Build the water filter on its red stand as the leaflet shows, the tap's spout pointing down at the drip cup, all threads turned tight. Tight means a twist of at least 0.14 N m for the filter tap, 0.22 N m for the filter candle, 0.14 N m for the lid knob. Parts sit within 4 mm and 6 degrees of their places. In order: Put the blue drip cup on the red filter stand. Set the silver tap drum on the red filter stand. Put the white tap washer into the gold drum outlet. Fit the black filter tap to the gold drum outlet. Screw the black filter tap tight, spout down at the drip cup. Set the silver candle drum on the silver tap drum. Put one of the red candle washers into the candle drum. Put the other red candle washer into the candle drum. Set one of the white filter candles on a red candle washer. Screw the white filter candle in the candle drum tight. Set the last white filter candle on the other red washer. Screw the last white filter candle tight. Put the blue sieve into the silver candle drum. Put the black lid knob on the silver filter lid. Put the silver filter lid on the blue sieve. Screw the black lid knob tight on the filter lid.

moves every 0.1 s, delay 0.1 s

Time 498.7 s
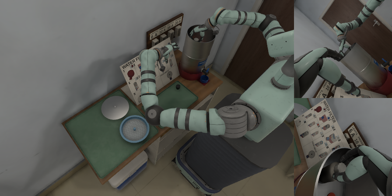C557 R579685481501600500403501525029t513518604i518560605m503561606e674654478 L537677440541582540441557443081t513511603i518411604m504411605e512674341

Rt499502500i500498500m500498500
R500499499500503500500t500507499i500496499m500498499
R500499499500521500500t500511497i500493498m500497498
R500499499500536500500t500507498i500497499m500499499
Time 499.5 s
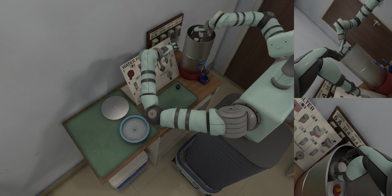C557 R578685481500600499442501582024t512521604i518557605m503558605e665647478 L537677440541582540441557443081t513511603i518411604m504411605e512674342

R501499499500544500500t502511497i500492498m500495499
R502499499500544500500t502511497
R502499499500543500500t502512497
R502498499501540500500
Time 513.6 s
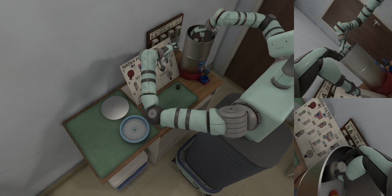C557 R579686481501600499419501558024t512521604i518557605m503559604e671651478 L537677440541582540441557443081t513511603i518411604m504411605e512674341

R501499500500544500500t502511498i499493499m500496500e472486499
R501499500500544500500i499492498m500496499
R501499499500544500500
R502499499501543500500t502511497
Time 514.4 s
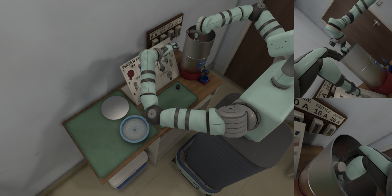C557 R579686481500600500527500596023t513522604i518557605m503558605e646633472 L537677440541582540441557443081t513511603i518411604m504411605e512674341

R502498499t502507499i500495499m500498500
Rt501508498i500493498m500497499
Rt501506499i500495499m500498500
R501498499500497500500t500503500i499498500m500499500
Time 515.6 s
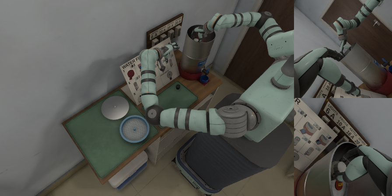C557 R579686481500600500430501571031t514518604i518561605m503562605e668652478 L537677440541582540441557443081t513511603i518411604m504411605e511674341

R501498500500486501500i500501500
R500499499
hold
hold
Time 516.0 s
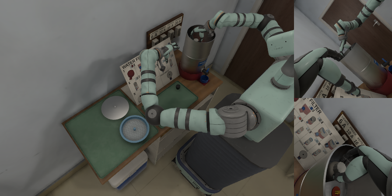C557 R578686481500600500422500562033t513517604i518562605m503562605e670653478 L537677440541582540441557443081t513511603i518411604m504411605e512674342

hold
hold
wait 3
R501498498500479499500t500505500i500496500m501496500
R501498498500460499500i500495500m501495500
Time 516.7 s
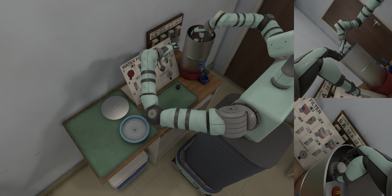C557 R579686481501600500414501552032t513517604i518562605m503562605e672654478 L537677440541582540441557443081t513511603i518411604m504411605e512674342

R501498500500464501500t500505500i500495500m500495500
R501498500500477501500i500499500m500499500
Rt500507498i500497499m500499499
R500499499500503500500t499512497i500494498m500498499
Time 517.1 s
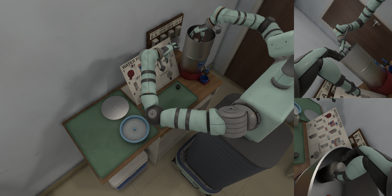C557 R579686481500600500401500517025t514520605i518558605m503558605e673657478 L537677440541582540441557443081t513511603i518411604m504411605e512674342

R500499499500521500500t499509498i500496499m500499499
R500499499500536500500t499509498i500495499m500497499
R500499500500542500500t501509498m500496499
R501499500500543500500t502510498i499494499m500495499
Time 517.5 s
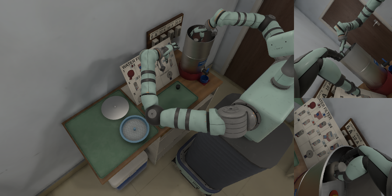C557 R579686481501600500419501559023t512522604i518557605m503559605e671652478 L537677440541582540441557443081t513511603i518411604m504411605e512674342

R501499500500543500500t502511498i499493499
R501499500500544500500t502512497i499492498
R502499499500544500500m500495499
R502499499500544500500t501511497
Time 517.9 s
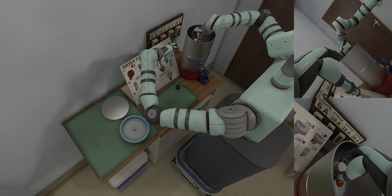C557 R579686481500600499473501596023t513522604i518557605m503559605e658643477 L537677440541582540441557443081t513511603i518411604m504411605e511674342

R502499499500543500500
R502499499500540500500
R502498499501526500500
hold
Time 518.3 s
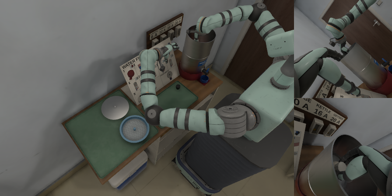C557 R578686481500600500527500596023t513522604i518557605m503559605e646633472 L537677440541582540441557443081t513511603i518411604m504411605e511674341

Rt501510497i500493498
hold
Rt501508498i500494499m500496499
R502499498499497500500t500504500i499498500m500499500
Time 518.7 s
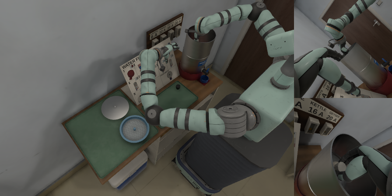C557 R579686482500600501528499596023t513522604i518557605m503558605e645632472 L537677440541582540441557443081t513511603i518411604m504411605e511674341

R501499498499492500500t499500500i499501500m500501500e505511505
R501499498499478501500t499499500i500501500m500501500
R502499498499462501500t499498500i500501500m500502500
R502499499499453500500t500497500i500502500m500502500
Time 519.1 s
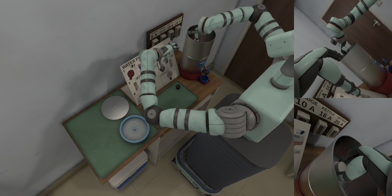C557 R579686481500600499494501600027t513521604i518560605m503560606e653640476 L537677440541582540441557443081t513511603i518411604m504411605e511674341

R501499499500452500500t500497500i500503500m500503500
R501499499500452501500
R500499499500453501500t500498500i500501500m500501500
R500498499500468501500t500498500
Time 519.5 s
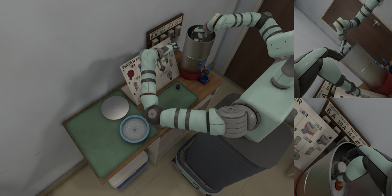C557 R579686481501600500429501570032t513518604i518562605m503563606e668652478 L537677440541582540441557443081t513511603i518411604m504411605e511674341

R501498500500488501500
hold
hold
hold
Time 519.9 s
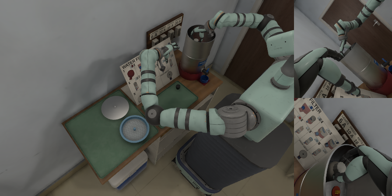C557 R579686481500600500422500562033t513517604i518562605m503563606e670653478 L537677440541582540441557443081t513511603i518411604m504411605e511674342

hold
R500499498499479500500t500503500i500496500m500496500
R500499498500459500500t500505500i500495500m500494500
R501498500500464501500i500495500
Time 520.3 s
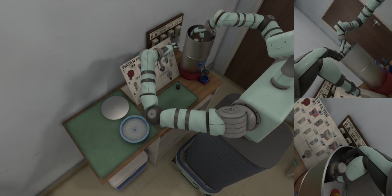C557 R579686481501600500407501536028t513518604i518559606m503560606e673656478 L537677440541582540441557443081t513511603i518411604m504411605e511674342

R501498500500477501500i500498499m500499499
Rt500507499i500497499m500499499
R500499499500503500500t500511497i500494498m501498498
R500499499500521499500t500513497i500494499m501497499e496497500
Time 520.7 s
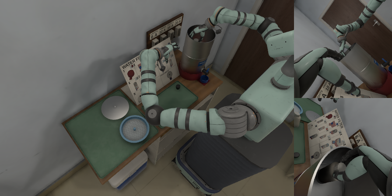C557 R579686481500600500402500519024t514521604i518556605m503558605e674658478 L537677440541582540441557443081t513511603i518411604m504411605e511674342

R500499499500536499500t500513497i500492499m500495499
R500498500500542500500i499493498
R501499500500543501500i499492498m500493499
R501499500500544500500t501511497i499493498m500494498
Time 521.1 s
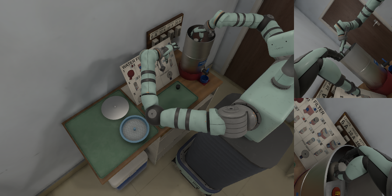C557 R579686481500600499430501571022t513522604i518556605m503558605e668652478 L537677440541582540441557443081t513511603i518411604m504411605e512674341

R501499499500544500500t501509498i499494499
R501499499500544500500t502508498i499495499m500496499
R502499499500544500500t502507499
R502499498500543500500t501506499i500496499
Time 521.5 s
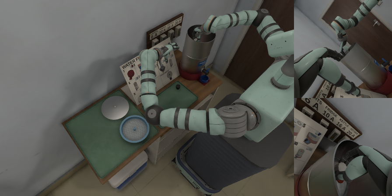C557 R578686481500600500489500599023t514522604i518556605m503558605e654642476 L537677440541582540441557443081t513511603i518411604m504411605e512674341

R502499498500540500500
R502498498500526500500t500505499i500496499
Rt500504499i499497499m501497499
hold
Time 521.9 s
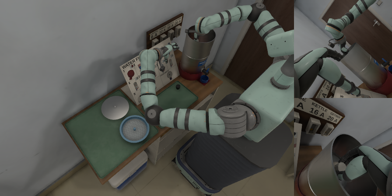C557 R578686482500600500528500596023t514522605i518556605m503558605e646633472 L537677440541582540441557443081t513511603i518411604m504411605e512674341

Rt500503499
R502499498t500504499i500497499m500497499
R502499498499497500500t500502500i500499500m500499500
R501499498499492500500t500501500i500501500m500501500
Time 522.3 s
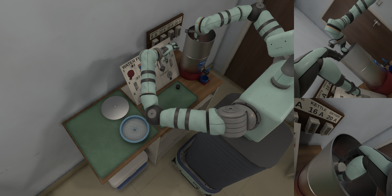C557 R578686482500600500526500597024t514521604i518557605m504558605e646634473 L537677440541582540441557443081t513511603i518411604m504411605e512674341

R501499498499478500500t500499500i500501500m500502500
R502499498499462500500t500498500i500502500m500502500
R502499498499454500500t499497500i500502500m500502500
R501499499500452501500t500496500i500503500m500503500
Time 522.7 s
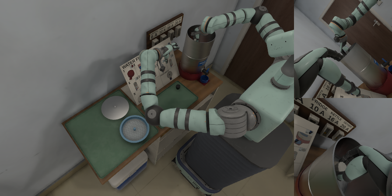C557 R579686481501600499476501597028t514519605i518559605m504561606e657644477 L537677440541582540441557443081t513511603i518411604m504411605e512674341

R501499499500452501500i500503500
R501499499500453500500t499498500m500501500
R500498499500468501500
hold
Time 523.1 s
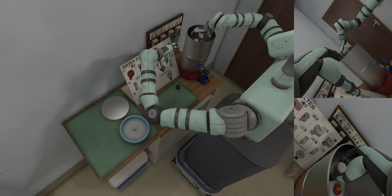C557 R579686481500600500423500564033t514516605i518562605m504563606e670653478 L537677440541582540441557443081t513511603i518411604m504411605e512674341

R500499499500498500500
hold
Rt499501500i500499500m500499500
R501499498499487500500t499506500i500495500m500494500
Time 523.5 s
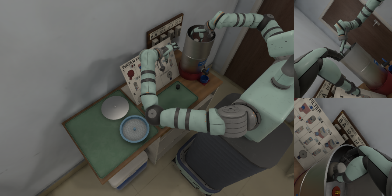C557 R578686481500600500422500562033t513516605i518562605m504563606e670653478 L537677440541582540441557443081t513511603i518411604m504411605e512674341

R501499498499466500500
R501498499500462500500t500501500i500499500m500499500
R501498500500472501500t500504499i500499499m500500499
R500498500500485501500t500509498i500496499m500499499
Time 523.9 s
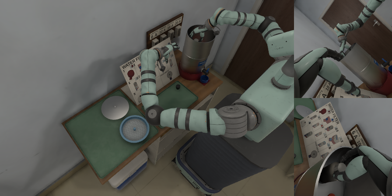C557 R579686481500600500402500520027t514519605i518559605m504559605e673657478 L537677440541582540441557443081t513511603i518411604m504411605e512674341

R500499499500497500500t500514496i499493498m500497498
R500499499500513500500t500512497m500497499
R500498499500531500500t500513497i500494499m500495499
R500498499500541500500t500508499i500497500m500496500
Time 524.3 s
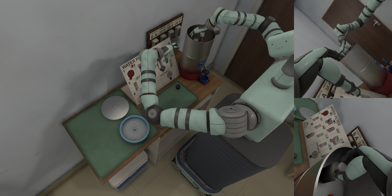C557 R579686481500600500408501539022t513522604i518556604m503559605e673655478 L537677440541582540441557443081t513511603i518411604m504411605e512674342

R501499500500543500500t500508498i500496499m500495499
R501499500500543500500t501509498i499495499m500494498
R501499500500544500500t501507498i499496499
R501499499500544500500
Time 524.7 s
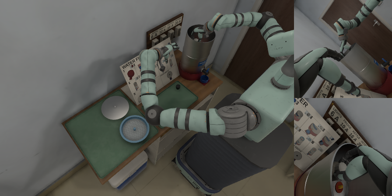C557 R578686481500600499451501587022t513523604i518556605m503559605e663647478 L537677440541582540441557443081t513511603i518411604m504411605e512674341

R502499499500544500500t501508498i500495499
R502499499500544500500t501511497i500494498
R502499499500543500500
R502498498500532500500
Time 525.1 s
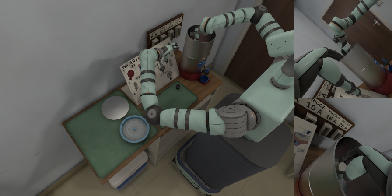C557 R578687481500600500515500599022t514523604i518556604m503559605e648636474 L537677440541582540441557443081t513511603i518411604m504411605e512674341

R502498498500515500500i499494499
hold
hold
R502498499499496500500t500509498i500495499
